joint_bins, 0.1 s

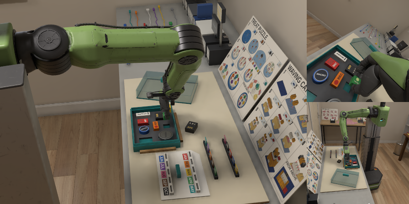R joints -52 86 94 -7 90, 354 -518 900, 2 -1 -100, 99 -10 2, 19, tips 15 28 124, 23 63 125, 6 62 125, -10 43 56. Torso joints 813. Base. Camera -866 -224 1789, 82 -17 -55, -23 -97 -5

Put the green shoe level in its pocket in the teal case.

128 128 128 128 128 13 128 128 128 128 128 128 128 128 128 128 128 128 122 128 128 128
